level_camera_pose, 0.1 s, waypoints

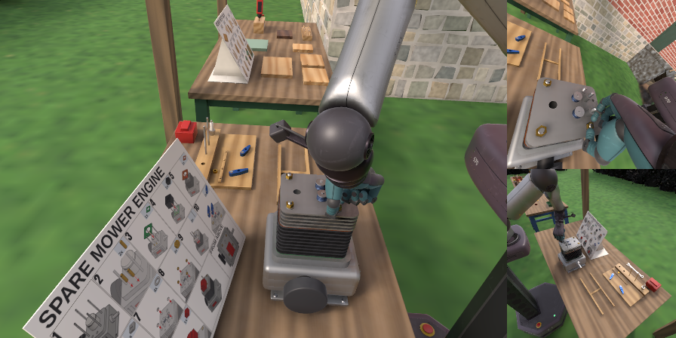R 165 413 448, 0 100 0, 61 0 80, 5, tips 17 33 106, 18 62 108, 7 43 72, -9 40 62, -22 40 58. Base. Camera 628, 1 59 81, 100 -3 0
R541603362500600500561500580005t500500500i500500500m500500500r500500500l500500500 B500500500

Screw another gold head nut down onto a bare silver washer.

R541603362499600500561500579005i500499500m500500501r499500504l501500502 B500499500
